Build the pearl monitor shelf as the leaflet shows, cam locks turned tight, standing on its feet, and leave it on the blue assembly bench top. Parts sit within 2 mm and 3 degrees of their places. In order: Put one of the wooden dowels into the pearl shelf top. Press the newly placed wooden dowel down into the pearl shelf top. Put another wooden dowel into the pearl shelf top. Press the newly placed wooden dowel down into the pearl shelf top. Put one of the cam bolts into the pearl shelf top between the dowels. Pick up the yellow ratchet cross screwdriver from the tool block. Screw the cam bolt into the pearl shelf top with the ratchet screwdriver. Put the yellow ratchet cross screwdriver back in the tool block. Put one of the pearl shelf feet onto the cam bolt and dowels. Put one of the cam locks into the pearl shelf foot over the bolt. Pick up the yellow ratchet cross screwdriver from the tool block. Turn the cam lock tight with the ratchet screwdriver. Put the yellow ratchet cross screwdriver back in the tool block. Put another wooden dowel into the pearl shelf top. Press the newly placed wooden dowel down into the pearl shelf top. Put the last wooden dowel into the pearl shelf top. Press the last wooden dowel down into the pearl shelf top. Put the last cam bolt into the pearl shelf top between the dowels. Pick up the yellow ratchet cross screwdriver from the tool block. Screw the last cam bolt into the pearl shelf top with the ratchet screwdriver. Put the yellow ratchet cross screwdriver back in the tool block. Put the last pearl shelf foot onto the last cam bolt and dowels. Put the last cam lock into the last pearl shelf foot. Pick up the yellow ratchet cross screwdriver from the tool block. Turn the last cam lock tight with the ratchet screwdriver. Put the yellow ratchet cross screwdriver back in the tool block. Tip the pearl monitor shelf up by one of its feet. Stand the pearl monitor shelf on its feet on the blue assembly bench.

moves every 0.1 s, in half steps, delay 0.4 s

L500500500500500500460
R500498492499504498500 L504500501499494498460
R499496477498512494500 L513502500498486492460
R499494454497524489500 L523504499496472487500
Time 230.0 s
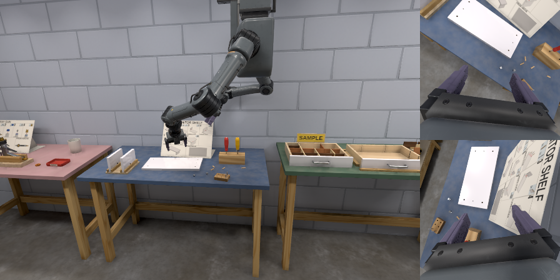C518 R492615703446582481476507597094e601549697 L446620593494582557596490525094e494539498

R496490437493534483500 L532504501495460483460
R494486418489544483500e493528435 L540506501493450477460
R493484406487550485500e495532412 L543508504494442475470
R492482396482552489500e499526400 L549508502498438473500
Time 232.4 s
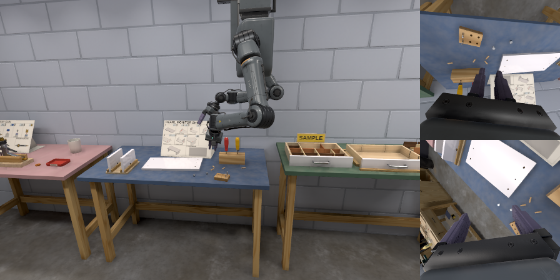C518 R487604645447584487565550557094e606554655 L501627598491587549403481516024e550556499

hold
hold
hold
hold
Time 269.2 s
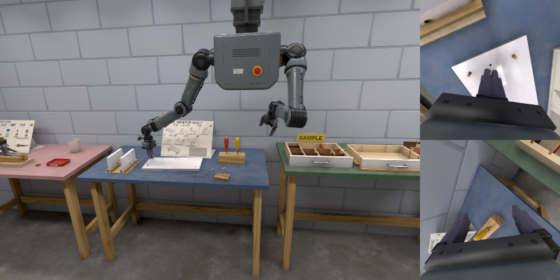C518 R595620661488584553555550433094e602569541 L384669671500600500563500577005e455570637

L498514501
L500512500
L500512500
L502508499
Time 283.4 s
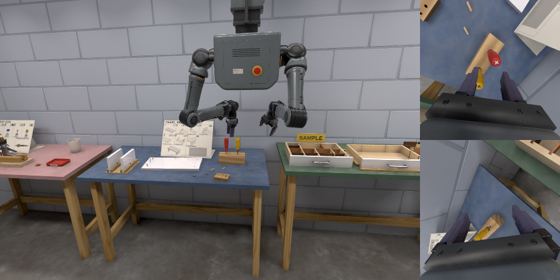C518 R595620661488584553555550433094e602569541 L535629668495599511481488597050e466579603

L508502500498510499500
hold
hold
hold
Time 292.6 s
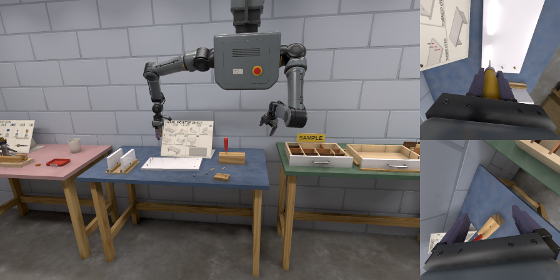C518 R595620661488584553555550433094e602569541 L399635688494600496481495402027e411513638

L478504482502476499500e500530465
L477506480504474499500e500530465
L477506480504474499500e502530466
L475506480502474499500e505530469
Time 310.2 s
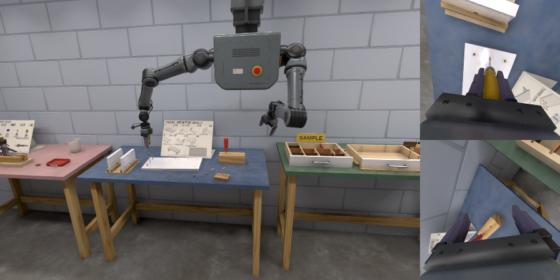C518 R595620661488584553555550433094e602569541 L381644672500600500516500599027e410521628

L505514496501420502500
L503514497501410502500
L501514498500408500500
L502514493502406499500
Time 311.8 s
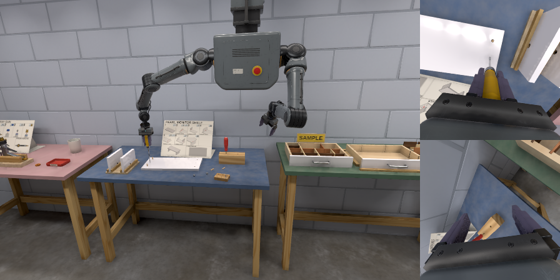C518 R595620661488584553555550433094e602569541 L381644672501600500400501504027e411528623

L505512496500408500500
L505512496500406500500
L506514498500406500500
L506514498500408500500
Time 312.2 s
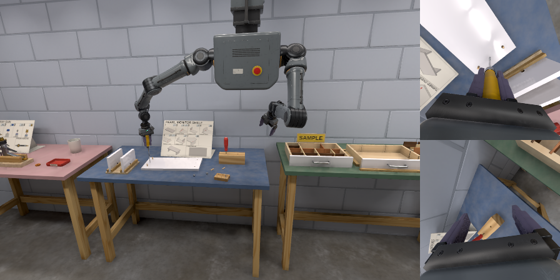C518 R595620661488584553555550433094e602569541 L382644672500600500421500439027e413533620

L506514498500408500500
L506514498500406500500
L505514496502410499500
L505514496502444499500
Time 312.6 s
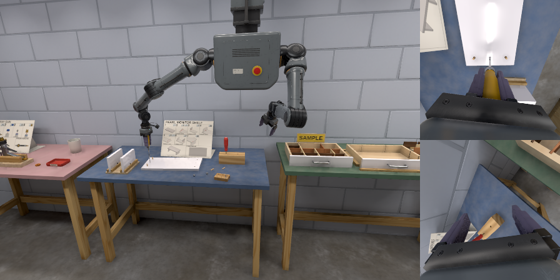C518 R595620661488584553555550433094e602569541 L382644672500600500478500402027e416539618

L506514498500480500500
L506514498
hold
L505514494502504499500
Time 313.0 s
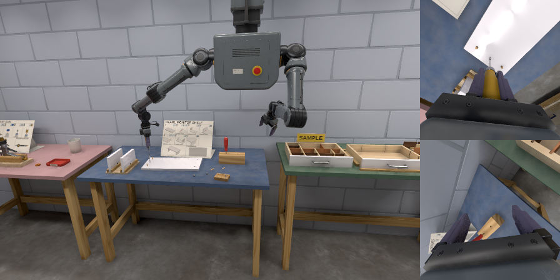C518 R595620661488584553555550433094e602569541 L382644672500600500542500409027e419544617

L507514494502538499500
L507516496500574500500
L507516494500588500500
L507516494500590500500
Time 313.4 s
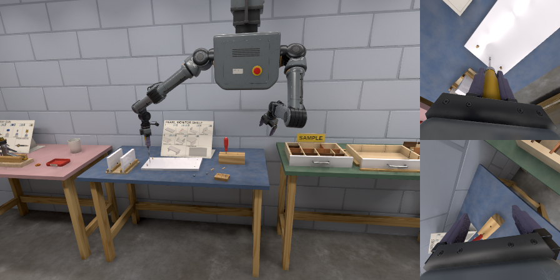C518 R595620661488584553555550433094e602569541 L382644672500600500544500410027e419545617

L507516494500590500500
L507514494500592500500
L505516494499594498500
L505516494499592498500
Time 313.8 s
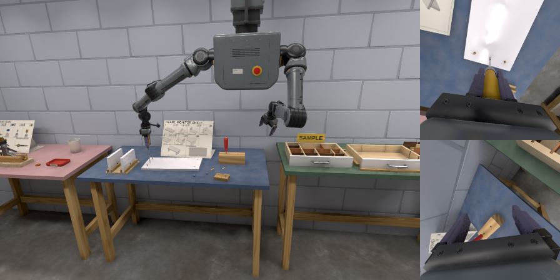C518 R595620661488584553555550433094e602569541 L382644672500600500492500400027e417541617

L506516492500590500500
L507514494500592500500
L504514493500594500500
L504514493500592500500
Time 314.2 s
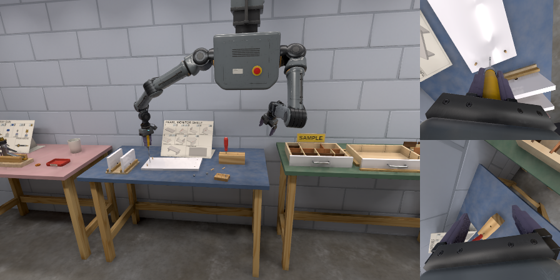C518 R595620661488584553555550433094e602569541 L382644672501600500429500429027e415536619

L504516493500590500500
L504514493500592500500
L502514493500594500500
L503514497498594501500
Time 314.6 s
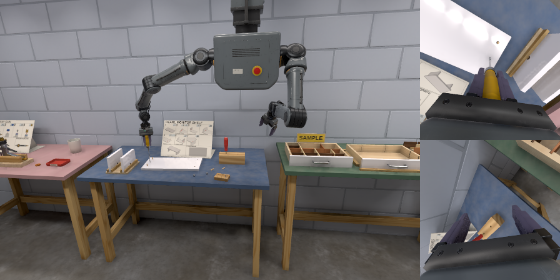C518 R595620661488584553555550433094e602569541 L382644672500600500400500491027e412531621

L505514496499592502500
L505514494501590502500
L503514495500590500500
L503514497498594501500
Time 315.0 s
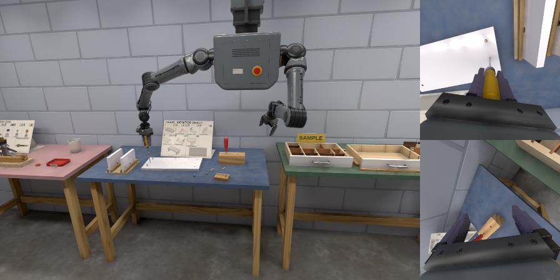C518 R595620661488584553555550433094e602569541 L381644672501600500418501557027e411526624

L505514496499594502500
L505514494501590502500
L505514494501590502500
L505514496501594502500
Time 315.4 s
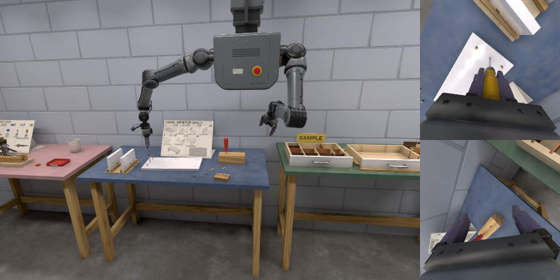C518 R595620661488584553555550433094e602569541 L381644672501600500473500596027e410523626

L504514499498566501500
L503514497498492501500
L504514493501432502500
L504514493501412502500
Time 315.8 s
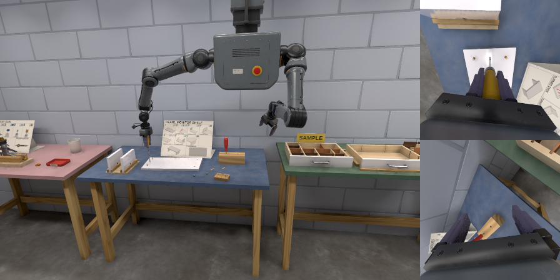C518 R595620661488584553555550433094e602569541 L381645672500600500541500591027e410521628

L502516493500408500500
L503514495498406501500
L507514494499406502500
L507514494499406502500
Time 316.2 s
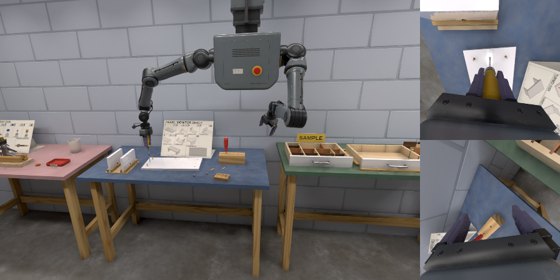C518 R595620661488584553555550433094e602569541 L381645672500600500527500596027e410521628

L504514493500408500500
L504514493500408500500
L506514492500406500500
L507514494498406501500
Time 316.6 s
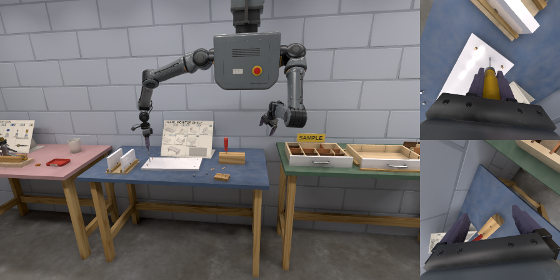C518 R595620661488584553555550433094e602569541 L381645672500600500459500591027e410523627

L507514494498408501500
L507514494500408500500
L507514494500406500500
L505512494499406498500
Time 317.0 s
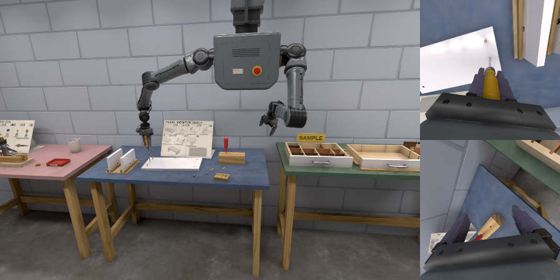C518 R595620661488584553555550433094e602569541 L381645672500600500410500544027e411526624

L505512494499406498500
L507514496500408500500
L507514496500408500500
L505514496499406498500
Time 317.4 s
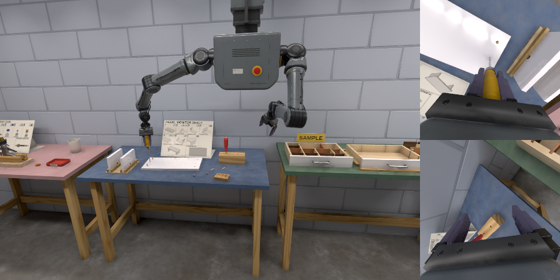C518 R595620661488584553555550433094e602569541 L382645672500600500403500476027e412530621

L506514498499406498500
L508514498500408500500
L506514498500408500500
L505514496502406499500
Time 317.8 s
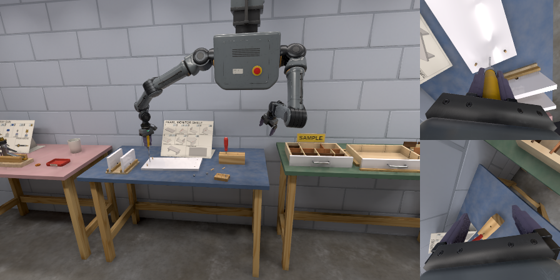C518 R595620661488584553555550433094e602569541 L382645672500600500441500419027e414536618

L505514496502406499500
L506514498500430500500
L504514499499468498500
hold
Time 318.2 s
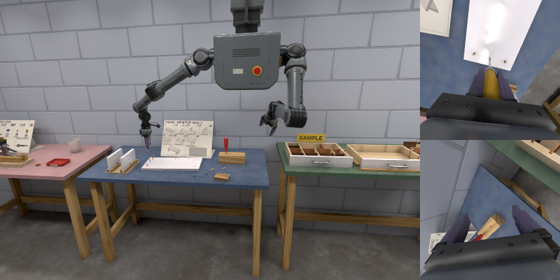C518 R595620661488584553555550433094e602569541 L382645672500600500506500400027e417541617

hold
hold
L506514498500522500500
L507514496500562500500
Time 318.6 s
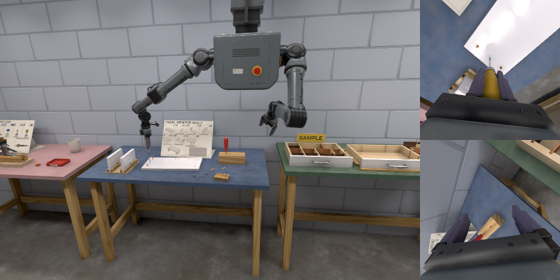C518 R595620661488584553555550433094e602569541 L382645672500600500544500410027e420545617

L507516494502584499500
L507516494502590499500
L507516496500590500500
L507516496500592500500
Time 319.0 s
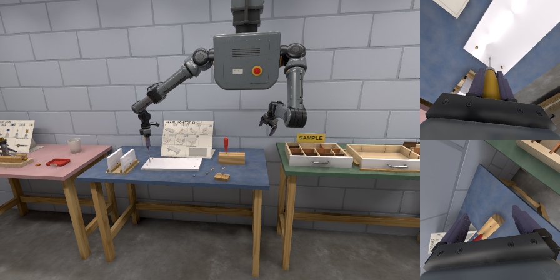C518 R595620661488584553555550433094e602569541 L382645672500600499532499405027e419545617

L507516496500594500500
L507516494500592500500
L506516492502590499500
L506514492502592499500
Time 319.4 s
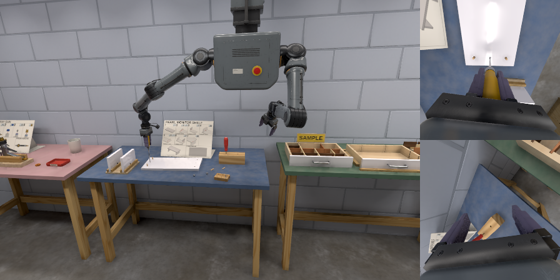C518 R595620661488584553555550433094e602569541 L382645672500600500465500406027e416540618

L505514494500594500500
L505514496498594501500
L505516496498592501500
L505514494500592500500
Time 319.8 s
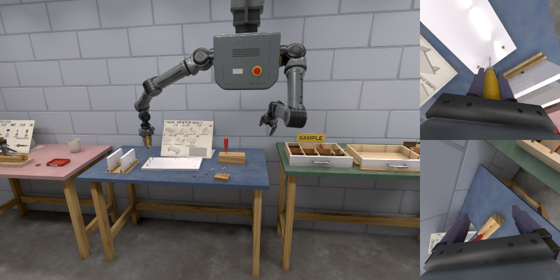C518 R595620661488584553555550433094e602569541 L382645672500600500413500450027e414535619

L505514494500592500500
L505514494500594500500
L503514495500594500500
L503514495500590500500
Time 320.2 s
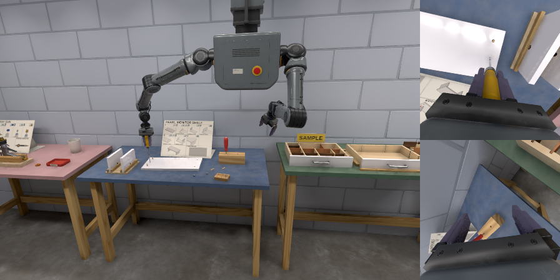C518 R595620661488584553555550433094e602569541 L382645672500600500402500518027e412530622

L506514498499590502500
L506514498499594502500
L505514496501594502500
L505514496500592500500
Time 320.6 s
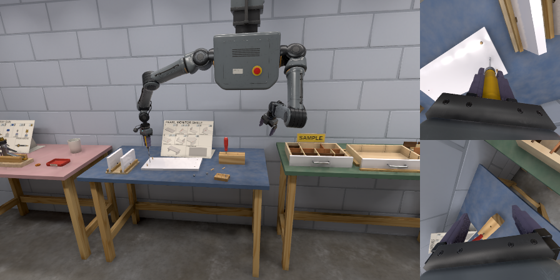C518 R595620661488584553555550433094e602569541 L381645672501600500436500577027e411526625

L503514497500592500500
L503516497500594500500
L507514496501586502500
L505514496501522502500
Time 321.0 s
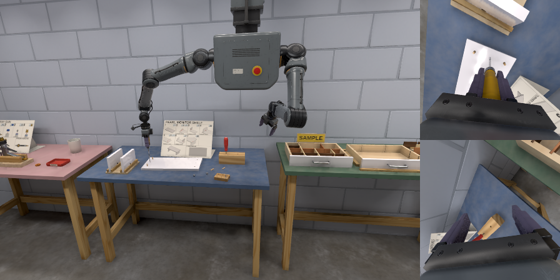C518 R595620661488584553555550433094e602569541 L381645672500600500500500600027e410523627

L503514495500450500500
L503514495500416500500
L507514496499410502500
L507514496499408502500
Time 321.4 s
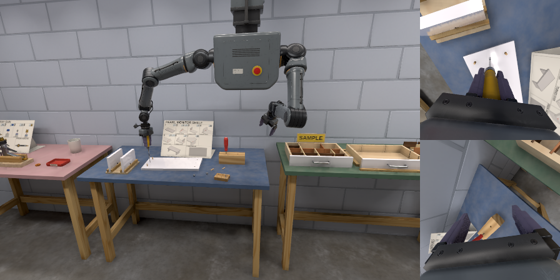C518 R595620661488584553555550433094e602569541 L381645672500600500557500582027e410521629

L505514494500406500500
L505516494500406500500
L505514494500408500500
L504514493500408500500
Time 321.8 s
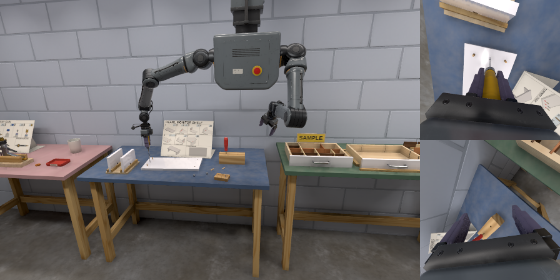C518 R595620661488584553555550433094e602569541 L381645672500600500500500600027e410522628

L507514494500406500500
L507514494500406500500
L507514494500406500500
L507514494500408500500
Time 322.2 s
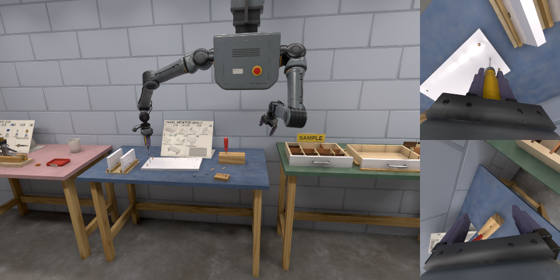C518 R595620661488584553555550433094e602569541 L381645672500600500436500577027e411525626

L508514493500408500500
L509514495500406500500
L507514496499406498500
L507514496499408498500
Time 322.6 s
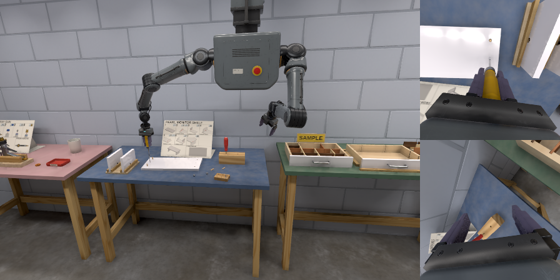C518 R595620661488584553555550433094e602569541 L381645672500600500402500517027e412528623

L507514496499408498500
L505514496501406498500
L505514496501406498500
L507514496502406499500
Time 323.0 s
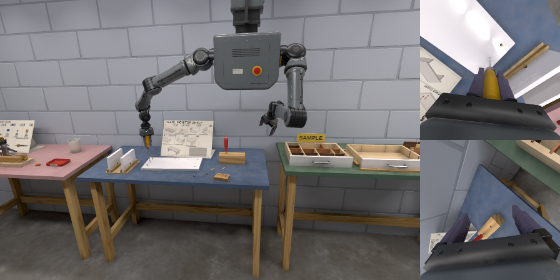C518 R595620661488584553555550433094e602569541 L382645672500600500413500450027e413533620

L508514498500408500500
L506512498499408498500
L506514498501406498500
L506514498502416499500
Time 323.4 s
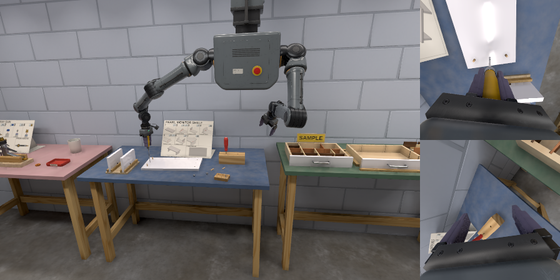C518 R595620661488584553555550433094e602569541 L382645672500600500465500406027e416538618

L507514496502452499500
hold
hold
hold
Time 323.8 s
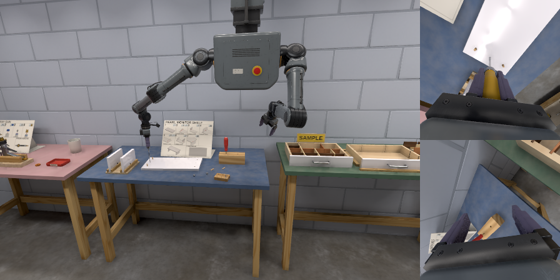C518 R595620661488584553555550433094e602569541 L382645672500600500533500406027e419544617

L506514498499510498500
L506514498499546498500
L507514496500578500500
L507516494502588499500
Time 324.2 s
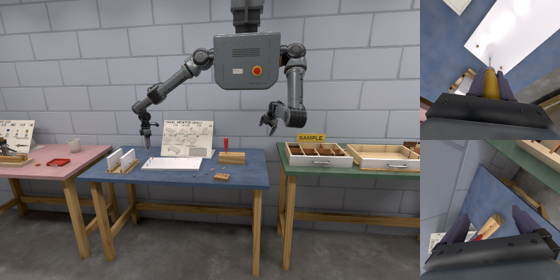C518 R595620661488584553555550433094e602569541 L382645672500600500544500410027e420546616

L506516492502590499500
L507516494500592500500
L507516494498594501500
L507516494498594501500
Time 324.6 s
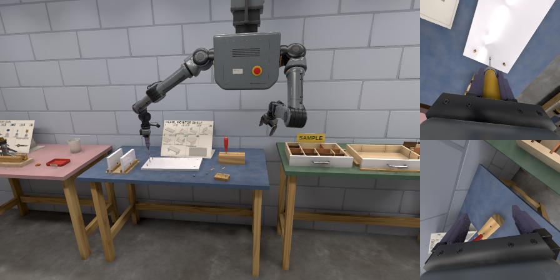C518 R595620661488584553555550433094e602569541 L382645672500600500505500400027e418543617

L504514493500592500500
L504516493500592500500
L505516494498592501500
L503514495498592501500
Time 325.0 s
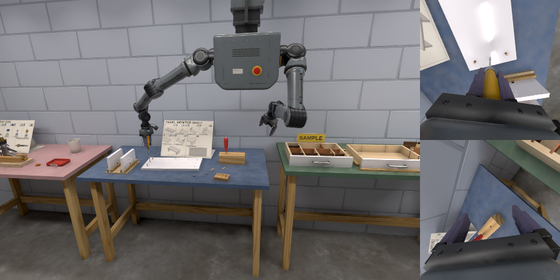C518 R595620661488584553555550433094e602569541 L382645672500600500440500420027e416538618

L502514493500592500500
L504514493501592502500
L503514495499592502500
L503514495499594502500
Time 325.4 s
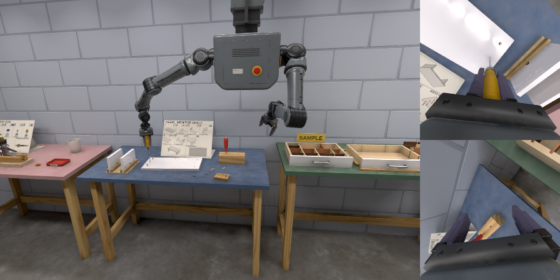C518 R595620661488584553555550433094e602569541 L381645672501600500403501476027e413533621

L503514495499594502500
L500514494501592502500
L501514496501592502500
L501514498499594502500
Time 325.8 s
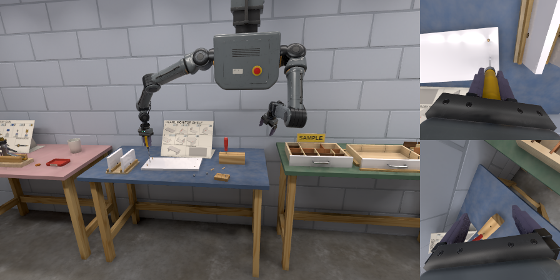C518 R595620661488584553555550433094e602569541 L381645672501600500410501544027e412529623

L503514497499594504500
L503514497501592504500
L501514498501592502500
L501514498501592502500
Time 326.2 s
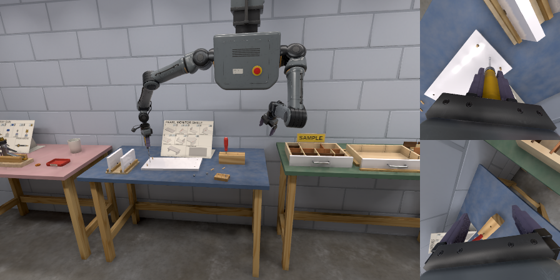C518 R595620661488584553555550433094e602569541 L381645672502600500460500591027e411525626

L504514499501594504500
L504514499501554504500
L501514498501478502500
L501514496501426502500
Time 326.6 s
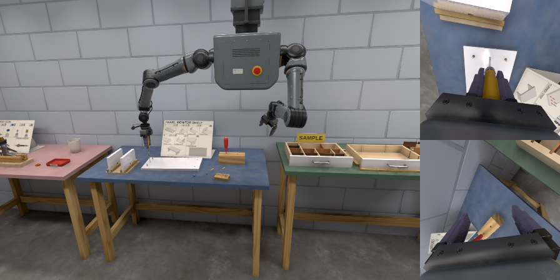C518 R595620661488584553555550433094e602569541 L381645672501600500527500596027e411523628

L503514495501410502500
L503514497499408502500
L503514495499408502500
L502514493501406502500
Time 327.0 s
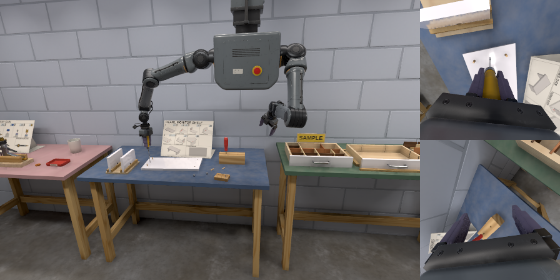C518 R595620661488584553555550433094e602569541 L381645672501600500540500592027e411522629

L502514493501406502500
L505514494499408502500
L505514494499408502500
L502514493500406500500
